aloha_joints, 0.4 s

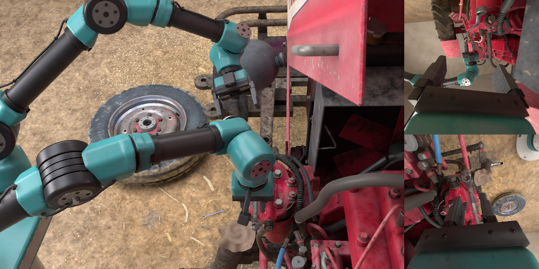R joints -28 66 52 -17 71 -61, 759 83 960, 1 3 -100, -99 -10 -1, 33. L joints 22 42 71 54 76 -134, 689 372 995, 29 -90 -33, 94 20 29, 94. Camera 836 -598 1972, -18 65 -74, 98 17 -9
[0.387, 0.738, 1.233, 0.945, 1.333, -2.343, 1.00, -0.490, 1.154, 0.905, -0.300, 1.247, -1.062, 0.35]

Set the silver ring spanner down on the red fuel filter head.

[0.387, 0.738, 1.233, 0.945, 1.332, -2.343, 1.00, -0.531, 1.019, 1.053, -0.295, 1.249, -1.021, 0.72]
